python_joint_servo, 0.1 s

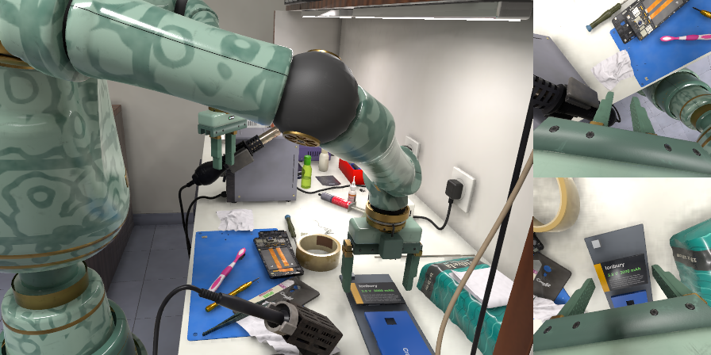R joints 83 27 -113 63 -107 68 -55, 551 -235 799, 1 0 -100, 96 -27 1, 100. L joints 103 32 -120 122 103 -77 54, 365 129 922, 0 1 -100, -84 -54 0, 30. Torso joints 357. Base. Camera 150 -737 1234, 32 87 -37, 94 -34 2
right.servo_j([1.441, 0.480, -1.979, 1.106, -1.866, 1.186, -0.956])
right.gripper.move(0.100)
left.servo_j([1.803, 0.562, -2.090, 2.121, 1.800, -1.342, 0.945])
left.gripper.move(0.030)
torso.move(0.357)
base.move(0.000, 0.000, 0.000)

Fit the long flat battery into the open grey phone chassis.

right.servo_j([1.419, 0.468, -1.976, 1.081, -1.866, 1.170, -0.957])
base.move(0.000, 0.000, 0.001)
